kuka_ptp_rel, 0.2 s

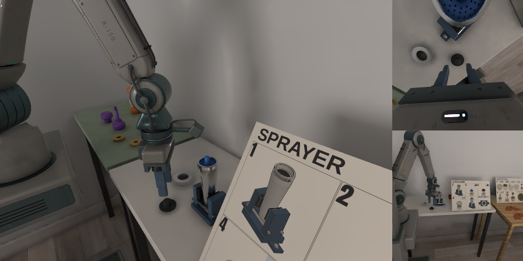R joints 40 26 0 132 0 23 -2, 343 -236 72, 0 0 -100, -62 -79 0, 42. Torso joints 508. Base. Camera 176 -656 411, 49 77 -42, 83 -56 -6

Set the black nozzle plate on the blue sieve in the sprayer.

PTP_REL {A1 -0.02, A2 0.24, A3 0.01, A4 0.19, A5 0.05, A6 -0.47, A7 -0.02}
